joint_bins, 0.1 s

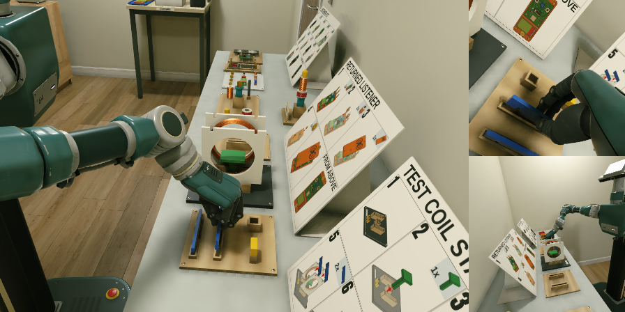R joints 106 71 -120 126 -132 61 -103, 491 -239 56, 1 1 -100, 99 -12 1, 1, tips 15 39 124, 24 55 125, 6 55 126, -9 40 59, -21 40 54. Torso joints 656. Base. Camera 460 -763 526, 8 85 -52, 100 -7 4

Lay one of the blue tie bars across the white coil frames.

134 127 134 132 131 135 128 0 128 128 128 128 128 128 128 128 128 128 128 128 128 128 128 128 128 128 128
